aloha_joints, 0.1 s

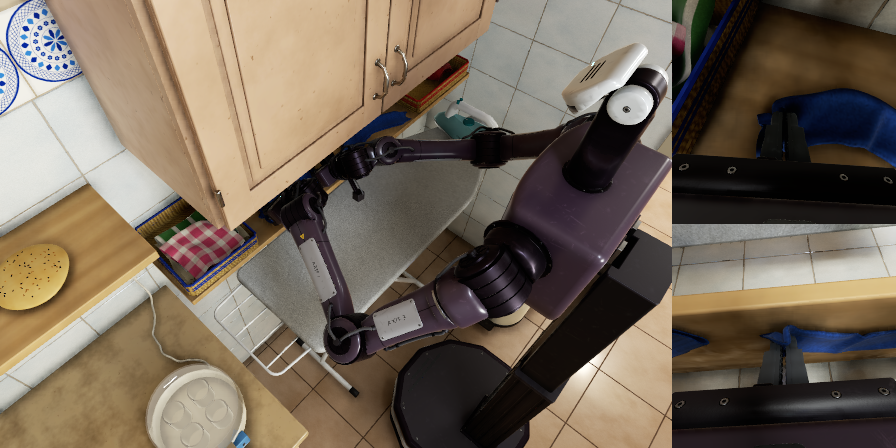R joints 49 3 -57 76 -21 -74 -103, 652 72 1147, 70 0 -71, 0 100 0, 3. L joints 35 37 -31 94 -47 -62 -91, 661 248 1148, 69 12 -71, 18 -98 0, 3. Torso joints 944. Base. Camera -4 674 2140, 41 -42 -81, -73 -68 -2
[0.612, 0.647, -0.536, 1.641, -0.813, -1.080, -1.585, 0.03, 0.857, 0.051, -0.996, 1.320, -0.366, -1.299, -1.794, 0.03, 0.944, 0.000, 0.000, 0.000]

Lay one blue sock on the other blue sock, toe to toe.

[0.614, 0.645, -0.539, 1.631, -0.813, -1.073, -1.589, 0.03, 0.855, 0.046, -0.995, 1.306, -0.369, -1.292, -1.796, 0.03, 0.944, 0.000, 0.000, 0.000]
